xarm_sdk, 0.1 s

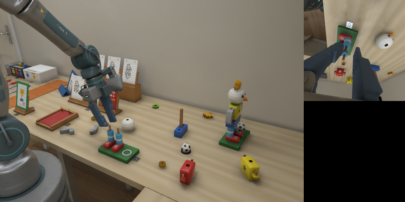R 367 105 872, 23 -22 -95, 78 62 5, 31. Camera 258 -709 1329, 29 86 -43, 94 -33 -3
arm.set_servo_cartesian([367.2, 105.3, 872.3, 177.3, 18.3, 127.4])
arm.set_gripper_position(289)

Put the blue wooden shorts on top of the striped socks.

arm.set_servo_cartesian([407.0, 115.0, 889.4, 174.3, 15.4, 127.5])
arm.set_gripper_position(563)
